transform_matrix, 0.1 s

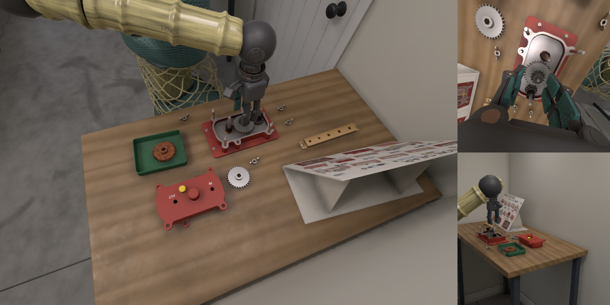R 705 -286 135, 0 1 -100, -92 40 0, 44. Base. Camera 941 -649 672, -29 36 -88, 74 67 4
matrix: -0.402 -0.915 0.005 0.705 -0.915 0.402 0.006 -0.286 -0.007 -0.002 -1.000 0.135; gripper: 0.044
base: 0.000 0.000 0.000

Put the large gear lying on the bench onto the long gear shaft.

matrix: -0.406 -0.914 0.003 0.733 -0.914 0.406 0.005 -0.322 -0.006 -0.001 -1.000 0.136
